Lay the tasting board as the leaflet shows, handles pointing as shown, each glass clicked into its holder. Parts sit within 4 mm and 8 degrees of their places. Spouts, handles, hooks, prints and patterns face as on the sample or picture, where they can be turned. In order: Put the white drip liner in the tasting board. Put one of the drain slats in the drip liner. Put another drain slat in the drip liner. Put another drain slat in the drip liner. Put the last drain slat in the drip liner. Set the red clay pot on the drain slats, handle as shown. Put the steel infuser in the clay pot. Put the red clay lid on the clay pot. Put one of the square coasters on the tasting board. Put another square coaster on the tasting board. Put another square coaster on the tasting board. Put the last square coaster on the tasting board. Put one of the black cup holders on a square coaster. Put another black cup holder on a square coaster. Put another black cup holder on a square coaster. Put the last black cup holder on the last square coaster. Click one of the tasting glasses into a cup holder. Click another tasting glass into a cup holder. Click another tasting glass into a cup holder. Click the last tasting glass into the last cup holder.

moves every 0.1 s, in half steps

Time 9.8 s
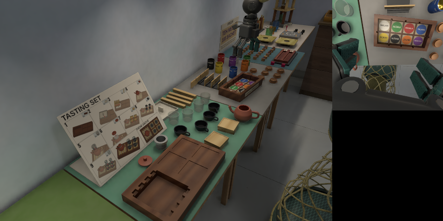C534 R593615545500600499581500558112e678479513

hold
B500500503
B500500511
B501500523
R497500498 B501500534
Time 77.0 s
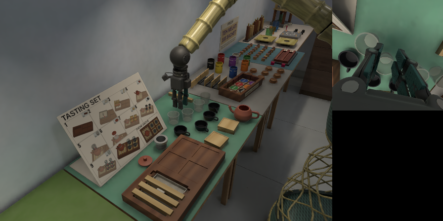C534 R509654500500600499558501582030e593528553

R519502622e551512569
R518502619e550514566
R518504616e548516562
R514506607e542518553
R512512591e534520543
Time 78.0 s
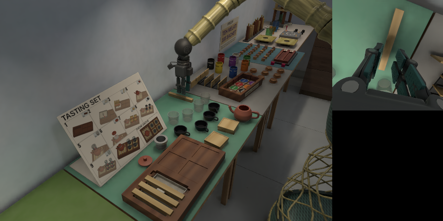C534 R515660542500600500558500582030e609536575

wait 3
R499498497
hold
hold
R501498498
hold
hold
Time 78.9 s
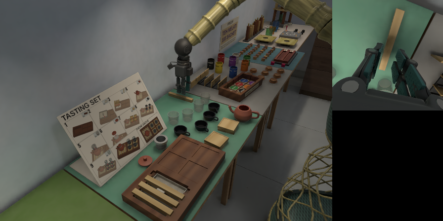C534 R515660542500600500558500582030e609536575

R498516499500498500500
R498532499
R500538500
R500530500
R501520498
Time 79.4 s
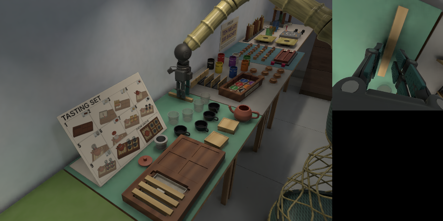C534 R514666542500600500557500582030e606539574

R501508498e498510503
R501502498
hold
hold
R500498500500500500484
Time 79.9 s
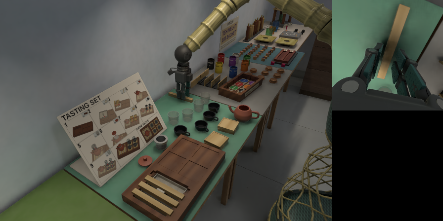C534 R514668541500600500557500582030e606540575

hold
hold
R501502498
R501504498501500498497
hold
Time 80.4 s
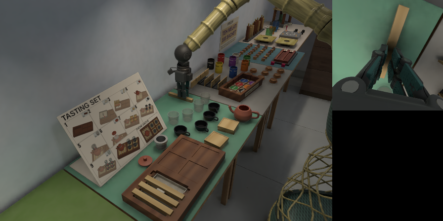C534 R514668542500600500557500582013e606540574

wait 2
R500500500
hold
R500500500500500500503
hold
R501500498500500500517
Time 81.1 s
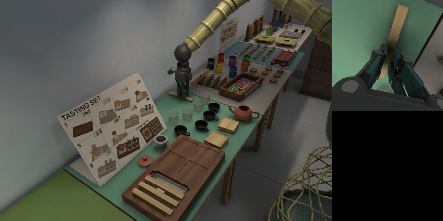C534 R514668542500600500557500582015e606540574

hold
hold
hold
R498494499
R498486499
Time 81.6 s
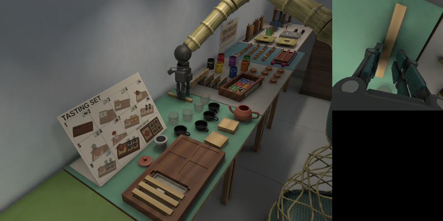C534 R514667542500600500557500582031e606540574

R500472500
R501454498
R501452498e518480505
R501478498
R500504500
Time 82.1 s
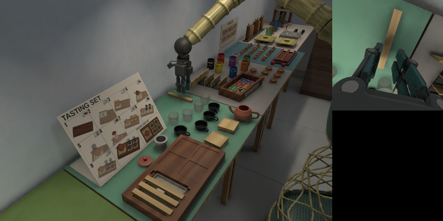C534 R515659541500600500557500582031e609536575

hold
hold
hold
hold
R497506493
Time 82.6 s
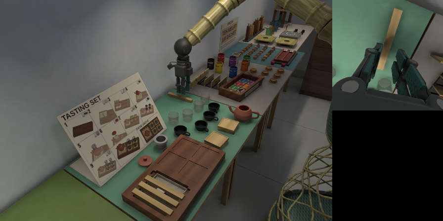C534 R514660542500600500557500582031e609536575

R497510491
R497516493
R499522497
R500530500
R500530500
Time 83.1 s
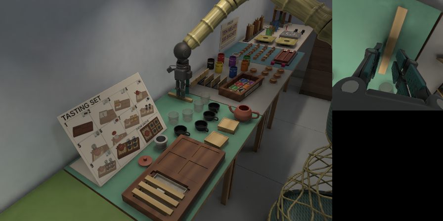C534 R514665540501600500557500582031e606538573

R501520498
R499508497e500510504
Re502506504
hold
R500500500500500500483
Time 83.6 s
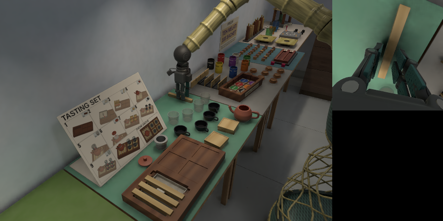C534 R514668540500600500557500582031e605540573

hold
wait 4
R500500500
hold
hold
hold
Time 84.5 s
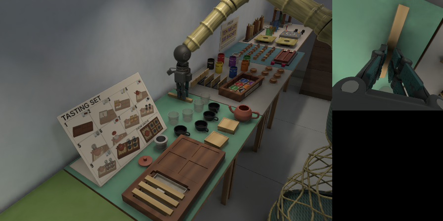C534 R514668540500600500557500582014e605540574

R500500500500500500517
hold
hold
R499500497
R499494497
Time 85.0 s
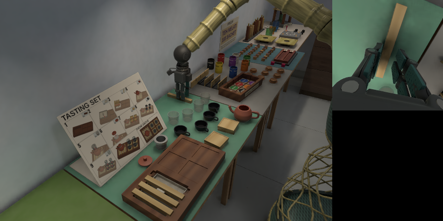C534 R514668540500600500557500582031e605540574

R501486498
R502472501
R502454501
R501452498
R501478498e508494503
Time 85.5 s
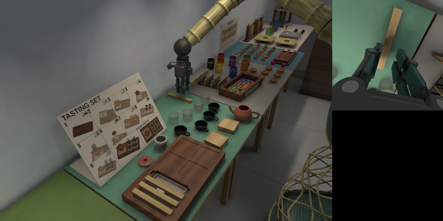C534 R514659540500600500557500582031e608535574

R498502499e501504503
Re497506501
hold
hold
R501498498
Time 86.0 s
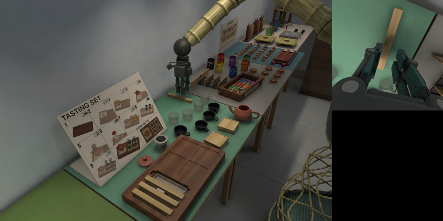C534 R514660540500600500557500582031e608536574

hold
hold
R502500501
hold
hold
hold
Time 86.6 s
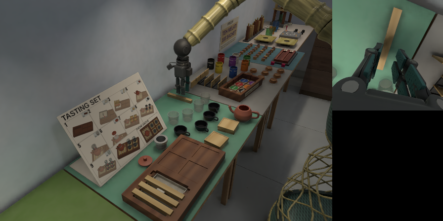C534 R514660541500600500557500582031e608536574

R497504493
R492510490
R494518491
R498524496
R502528501
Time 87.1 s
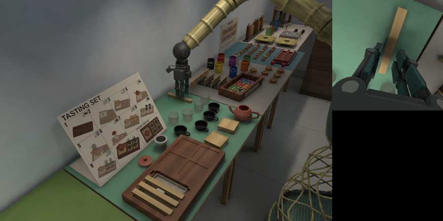C534 R513665539500600500557500582031e606538573

R502530501e492518505
R498522499
R498510499
R501502498
hold
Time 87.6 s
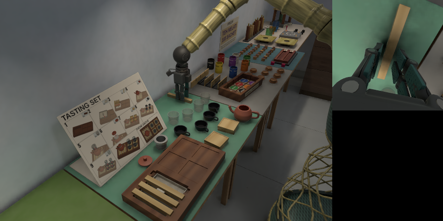C534 R513669539500600500557500582031e604540573

R500498500502500501483
hold
hold
hold
R501500498
R501500498500500500494
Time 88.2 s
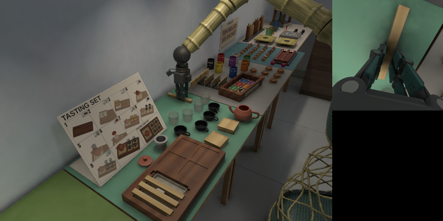C534 R513669540500600500557500582018e604540573

hold
hold
R500484500
R499466497
R501442484
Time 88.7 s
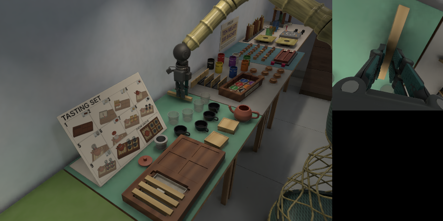C534 R513664539500600500557500582018e605538573

R502426468e518466495
R503426440
R503440414
R502458390e477462452
R500476379e467472445
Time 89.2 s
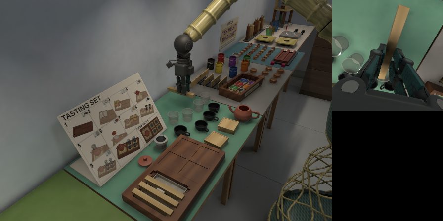C534 R514648518500600501557499582018e605527565

R498490375e458478437
R495494375e454482432
R492496376e453486429
R489496376e452490426
R485498376e453494422
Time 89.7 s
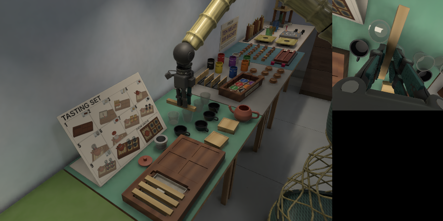C534 R512647485500600501557499582018e593522546

R483498375e455496419
R483496375e456500417
R482494377e457502415
R479496377e458506413
R477496378499502502500e461510413
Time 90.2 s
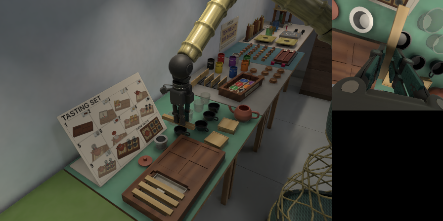C534 R507646451500600501557499582018e581522522

R477496378e464512412
R478496376e466516409
R478498379e470518409
R478498379e473522409
R478498379e475526405
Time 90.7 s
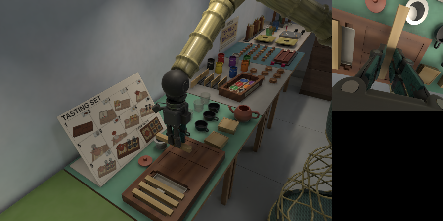C534 R501645418500600501558499581018e572527497

R479500377e478530405
R483512382e479536408
R485524395e482540414
R489538421e483542434
R494546451
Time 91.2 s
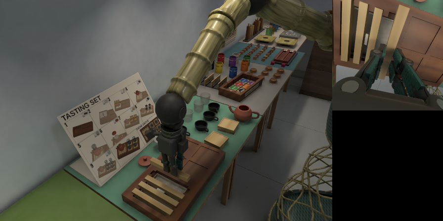C534 R497651391501600501558499581018e566538474

R496542476
R498530492
R501516498
R502508501
hold
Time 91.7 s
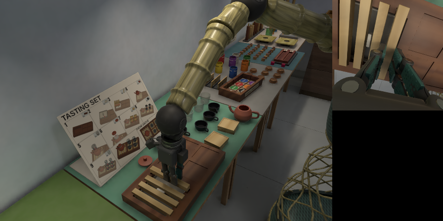C534 R497658389500600500558500581018e565542470

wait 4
R500498500
hold
hold
hold
R500502500
R500506500
R501508498
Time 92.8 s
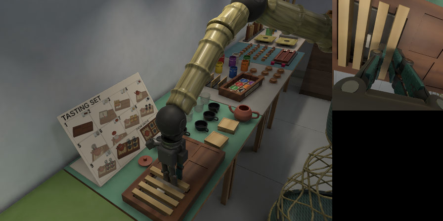C534 R497658389500600500558500581018e565542470

R501510498
R500510500
R500510500
R500510500
R500510500
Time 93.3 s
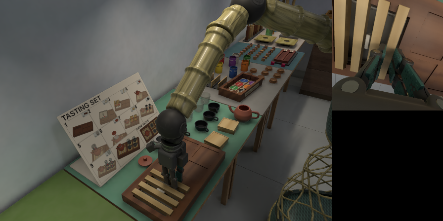C534 R497661389500600500558500581018e564544469

R500508500
hold
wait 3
R501500503
R502500504500500500510
R503500502500500500504
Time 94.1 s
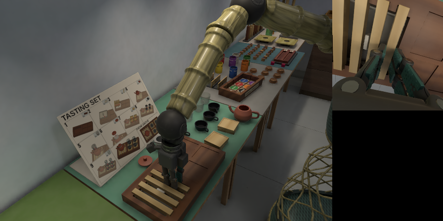C534 R497662389500600500558500582022e564544469

R502498501
R504486505
R511474512e506480520
R531470537e513460542
R551474561500500500540e522442562
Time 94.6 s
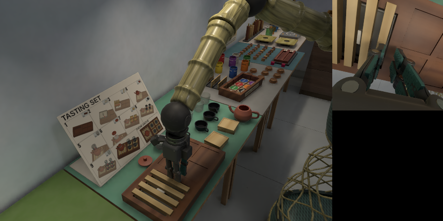C534 R502657395500600500558500581022e566539474

R569480581500502500540e529434573
R579486592500502500540e533432578
R583490596499502497540e537436579
R585492600499502497529e540440578
R587494601e544444576
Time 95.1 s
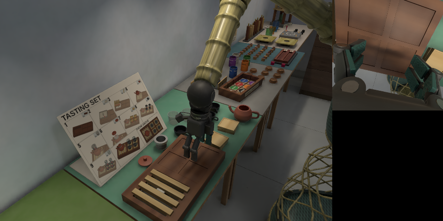C534 R521654417499600500559501581093e575521494

R587494601501502498500e547446575
R587494601501504498500e549450572
R586494599501504498500e553454570
R587494601e555456569
R587494601501502498500e558458569
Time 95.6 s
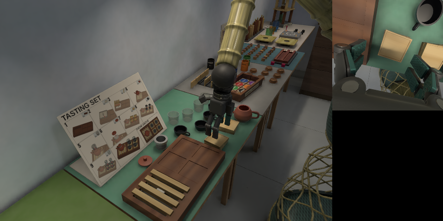C534 R546652447499600500561501579092e589507513

R587492601501504498500e561460568
R585494600e564464567
R585494600501502498500e568468568
R586496599501502498500e571472567
R585496598e570474564
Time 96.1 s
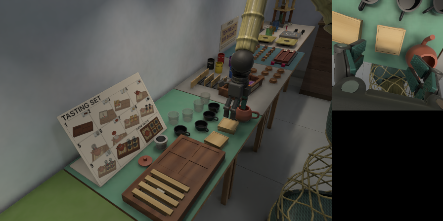C534 R569651474499600499563501578092e607497532

R579500592501502498500e569480559
R569506581e557486549
R556514565e539492535
R533520541e510498511
R512522518e488504492
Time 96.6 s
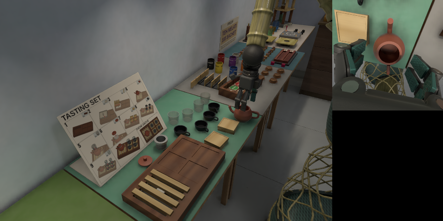C534 R583654490499600499564501577092e620494543

R502514504e486504489
R500506500
hold
hold
hold
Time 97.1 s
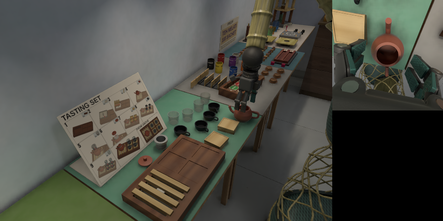C534 R583656491500600500564500577092e618495542

hold
R498500499
hold
hold
R499500497
hold
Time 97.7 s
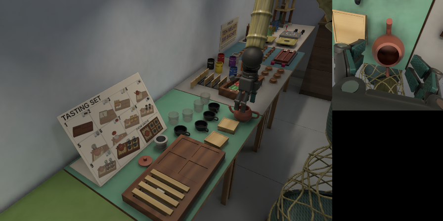C534 R583656490500600500564500577092e618495542

hold
R499518502
R501536503500496500500
R499546502e455520473
R500546500e453520470
